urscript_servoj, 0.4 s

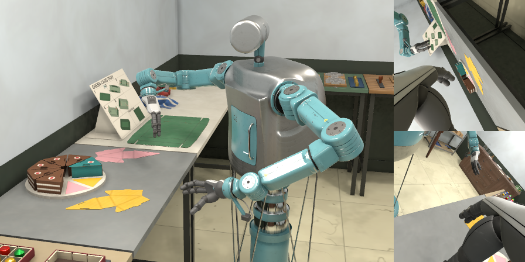R joints 47 72 -31 118 106 -75 -43, 398 -270 965, 1 1 -100, 17 99 1, 96, tips 15 -12 123, 21 104 125, 4 106 125. L joints 74 85 -100 114 22 21 -34, 486 292 914, 92 -20 -34, 21 98 0, 96, tips 15 28 114, 21 -121 115, 4 -121 116. Torso joints 271. Base. Camera 990 1576 1598, -37 -88 -31, -92 39 0
servoj([0.8158, 1.2479, -0.5469, 2.0665, 1.8446, -1.3147, -0.7446]) # right
rq_move(0) # right
set_thumb([0.015, -0.012, 0.123]) # right
set_index([0.021, 0.104, 0.125]) # right
set_middle([0.004, 0.106, 0.125]) # right
servoj([1.2972, 1.4871, -1.7459, 1.9859, 0.3787, 0.3744, -0.5884]) # left
rq_move(0) # left
set_thumb([0.015, 0.028, 0.114]) # left
set_index([0.021, -0.121, 0.115]) # left
set_middle([0.004, -0.121, 0.116]) # left
set_torso([0.271])
set_base([0.000, 0.000, 0.0000])

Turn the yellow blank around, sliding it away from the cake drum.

servoj([0.8124, 1.2520, -0.5450, 2.0672, 1.8477, -1.3116, -0.7487]) # right
set_thumb([0.015, -0.012, 0.122]) # right
set_index([0.021, 0.106, 0.125]) # right
servoj([1.2970, 1.4884, -1.7450, 1.9896, 0.3805, 0.3721, -0.5908]) # left
set_thumb([0.014, 0.028, 0.114]) # left
set_index([0.021, -0.121, 0.114]) # left
set_base([0.038, 0.046, -0.0010])
